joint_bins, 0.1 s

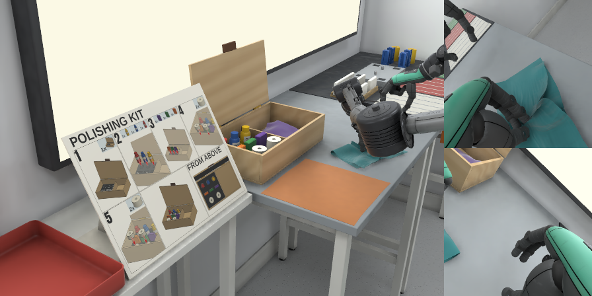R joints -11 133 -17 129 1 -19 127, 457 -335 891, 15 1 -99, 99 8 15, 45, tips 14 17 124, 24 77 125, 6 77 125, -10 41 66, -21 39 59. L joints 73 8 -79 69 93 -63 -53, 469 -135 819, 1 0 -100, 26 97 1, 0, tips 15 -35 124, 24 -51 125, 6 -50 125, -10 -42 56, -22 -42 51. Torso joints 235. Base. Camera 36 1218 1439, 53 -74 -42, -81 -58 0

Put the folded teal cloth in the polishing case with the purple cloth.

128 128 128 128 128 128 128 120 128 128 128 128 128 128 128 128 128 128 128 128 128 128 128 129 129 129 129 128 127 129 0 128 128 128 128 128 128 128 128 128 128 128 128 128 128 128 128 128 128 128
